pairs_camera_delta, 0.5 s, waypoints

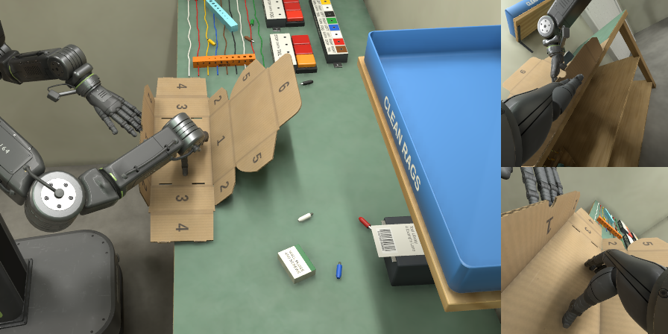R -149 -24 1349, -3 66 75, 9 -75 66, 81, tips 12 -12 101, 18 88 105, 3 90 105, -10 90 102, -24 88 86. L -335 -88 1400, 18 76 63, -82 -23 52, 25, tips 47 -87 63, 22 -121 81, 4 -128 86, -13 -117 87, -33 -102 73. Base. Camera 1835, 0 -69 -72

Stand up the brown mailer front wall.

R: position x=-1 y=+7 z=+5 rotation rx=-0.6 ry=-0.7 rz=+0.3 thumb thumb_x=+0 thumb_y=+0 thumb_z=+1 index index_x=+0 index_y=+1 index_z=+0 middle middle_x=+2 middle_y=-3 middle_z=+2 ring ring_x=+0 ring_y=+0 ring_z=+0 little little_x=+0 little_y=+0 little_z=+0 | L: position x=+32 y=-3 z=+3 rotation rx=-0.3 ry=+0.9 rz=-0.8 grip=+1 thumb thumb_x=+0 thumb_y=+0 thumb_z=+0 index index_x=+0 index_y=+0 index_z=+0 middle middle_x=+0 middle_y=+0 middle_z=+0 ring ring_x=-5 ring_y=-9 ring_z=-10 little little_x=-1 little_y=-1 little_z=-1 | base forward=+1 left=+0 turn_left=+0.0
